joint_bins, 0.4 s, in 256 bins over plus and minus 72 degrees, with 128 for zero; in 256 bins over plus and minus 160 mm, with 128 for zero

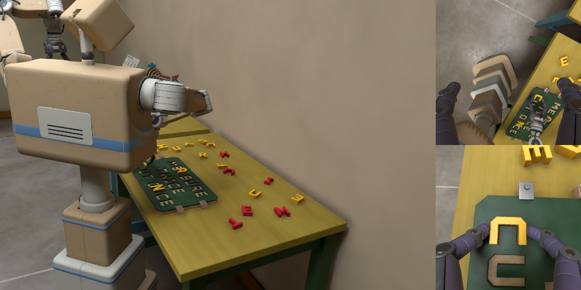R joints 76 4 -116 95 -35 -38 -149, 385 30 16, 40 39 -83, 70 -71 0, 48, tips 0 -32 146, 0 32 147. L joints 165 37 -145 102 -84 51 -69, 321 385 402, 0 0 -100, 95 -31 0, 126, tips 0 75 146, 0 -74 147. Torso joints 589. Base. Camera -952 -719 701, 90 26 -36, 29 -95 5

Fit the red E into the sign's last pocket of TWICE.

131 130 132 134 121 128 135 122 128 124 128 128 132 128 128 128 128 128 128 128 128 255 128 128 128 128 128 128 128 128 128 128
